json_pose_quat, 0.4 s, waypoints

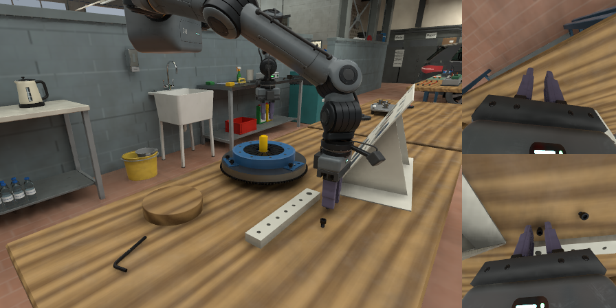R 582 -425 886, 0 0 -100, -41 -91 0, 25. L 366 122 977, 0 0 -100, 92 38 0, 25. Base. Camera 484 -1049 1218, -22 92 -33, 97 23 -2
{"right": {"position": [0.582, -0.425, 0.886], "rotation": [0.001, 0.977, -0.212, 0.000], "gripper": 0.025}, "left": {"position": [0.366, 0.122, 0.977], "rotation": [0.002, -0.557, -0.831, 0.002], "gripper": 0.025}, "base": [0.000, 0.000, 0.000]}

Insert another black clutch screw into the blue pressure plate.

{"right": {"position": [0.581, -0.425, 0.886], "rotation": [0.002, 0.977, -0.213, 0.001], "gripper": 0.000}}
